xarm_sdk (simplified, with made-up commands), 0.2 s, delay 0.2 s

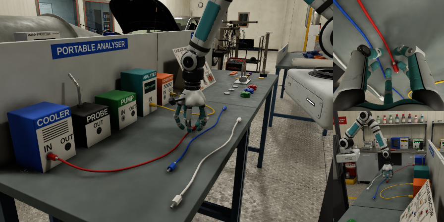R 466 -182 35, 0 0 -100, -11 -99 0, 48, tips 0 -32 147, 31 -10 147, 19 26 147, -19 26 147, -31 -10 147. Base. Camera 404 775 419, 16 -93 -32, -99 -17 0
arm.set_servo_cartesian([466.4, -182.2, 35.0, 179.8, 0.1, -6.1])
arm.set_gripper_position(260)
arm.move_thumb(0.0, -31.8, 147.0)
arm.move_index(30.9, -10.2, 147.1)
arm.move_middle(19.2, 26.4, 147.0)
arm.move_ring(-18.9, 26.0, 146.7)
arm.move_little(-30.9, -10.3, 146.7)
base.move(0.0, 0.0, 0.0)

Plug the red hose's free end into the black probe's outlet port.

arm.set_servo_cartesian([465.1, -181.8, 16.3, 179.8, 0.2, -6.4])
arm.set_gripper_position(193)
arm.move_thumb(0.0, -24.0, 147.0)
arm.move_index(23.2, -7.7, 147.1)
arm.move_middle(14.5, 19.8, 147.0)
arm.move_ring(-14.8, 20.4, 146.7)
arm.move_little(-24.3, -7.7, 146.7)
base.move(0.2, -0.1, 0.0)
